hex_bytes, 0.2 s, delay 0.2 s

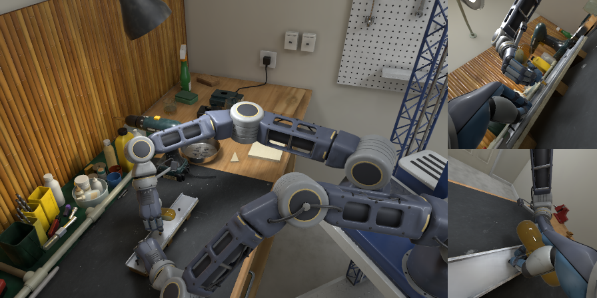R -184 728 649, 7 100 2, 20 0 -98, 0, tips 16 32 103, 16 48 105, 4 37 103, -10 38 101. L -208 752 583, -41 74 53, 44 68 -59, 0, tips 12 -41 102, 18 -44 106, 4 -43 106, -11 -38 103. Camera 787, -1 59 81, 100 1 0

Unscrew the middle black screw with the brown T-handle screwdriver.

7F97FE7F083480E58EFFF8008008008008008008008008008008008007FE8027FE8007FF7FFFFF800800800800800800800800800800800800
